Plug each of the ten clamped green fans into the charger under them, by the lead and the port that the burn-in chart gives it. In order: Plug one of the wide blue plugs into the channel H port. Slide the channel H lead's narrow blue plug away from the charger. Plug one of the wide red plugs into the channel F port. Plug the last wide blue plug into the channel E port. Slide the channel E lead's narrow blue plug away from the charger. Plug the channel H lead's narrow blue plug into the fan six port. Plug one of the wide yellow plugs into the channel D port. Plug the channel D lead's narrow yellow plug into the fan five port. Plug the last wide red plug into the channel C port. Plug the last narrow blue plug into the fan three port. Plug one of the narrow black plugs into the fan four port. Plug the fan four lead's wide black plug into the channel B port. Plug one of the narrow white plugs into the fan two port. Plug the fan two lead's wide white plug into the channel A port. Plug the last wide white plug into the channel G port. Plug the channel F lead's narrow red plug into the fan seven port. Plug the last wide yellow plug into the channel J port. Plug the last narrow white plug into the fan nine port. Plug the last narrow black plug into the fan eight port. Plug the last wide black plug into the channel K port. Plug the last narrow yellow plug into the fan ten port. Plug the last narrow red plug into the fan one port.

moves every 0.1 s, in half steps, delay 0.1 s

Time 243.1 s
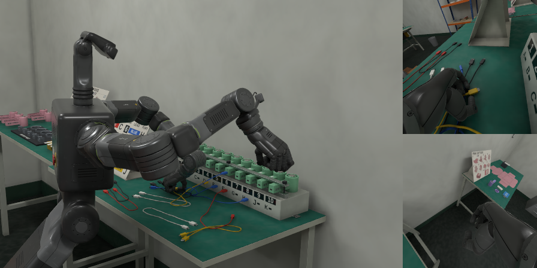C514 R546609596505596529586510450011t517529607i517566608m506543574r490540565l479539560e468582542 L471690770509591539597500477010t518471607i518435608m506457574r490460566l479461560e439605777

L498506500500500500500
hold
Li499500501
Lt499501499
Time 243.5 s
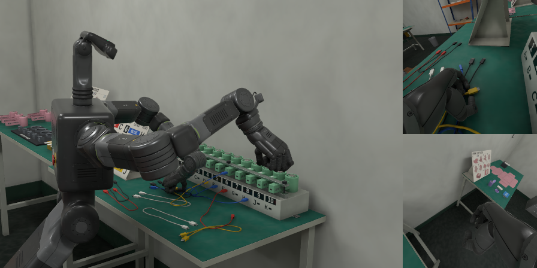C514 R546609596505596529586510450011t517529607i517566608m506543574r490540565l479539560e468582542 L471691770509591540597501477010t518471607i518435607m506457574r490460566l479461560e439606777

hold
Lt500495500i500504501
Lt500495500
Li500499501
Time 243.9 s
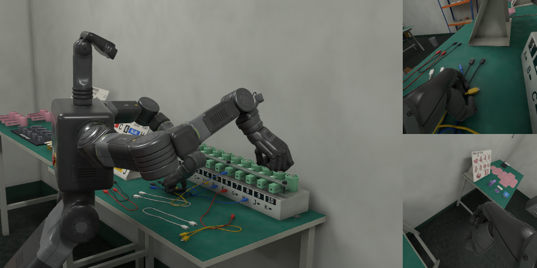C514 R546609596505596529586510450011t517529607i517566608m506543574r490540565l479539560e468582542 L471691770509591540597501477008t517470606i518436607m506457574r490460566l479461560e439606777

L500506500t500498500
hold
Lt500499500
Lt500498500i499499501
